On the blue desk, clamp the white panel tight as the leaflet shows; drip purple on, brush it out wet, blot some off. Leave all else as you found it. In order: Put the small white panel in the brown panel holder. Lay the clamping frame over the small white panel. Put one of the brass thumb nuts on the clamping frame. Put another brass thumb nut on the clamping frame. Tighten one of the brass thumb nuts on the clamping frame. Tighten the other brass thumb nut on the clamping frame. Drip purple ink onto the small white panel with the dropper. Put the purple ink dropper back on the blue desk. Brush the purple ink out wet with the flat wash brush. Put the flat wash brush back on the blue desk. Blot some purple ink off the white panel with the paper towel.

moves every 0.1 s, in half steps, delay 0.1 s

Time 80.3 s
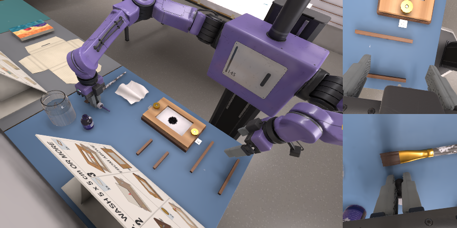C551 R438653378500600500549500587018e480575447 L568623325468591525561500579094e666562293

hold
R500500500500500500508
hold
hold
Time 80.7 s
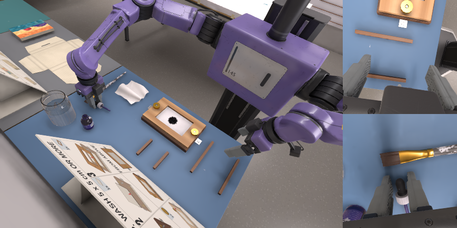C551 R438653378500600500549500587026e480575447 L568623325468591525561500579094e666562293

hold
R502484500500502500500
R502468502500506500540
R501440506500522500540
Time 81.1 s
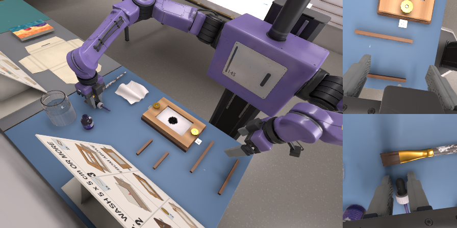C551 R439651378500600500550500587056e480574447 L568623325468591525561500579094e666562293

R500422510500540500538e508476520
R501414516500562500500e510472524
R503416525500578500500
R504422533500588500500
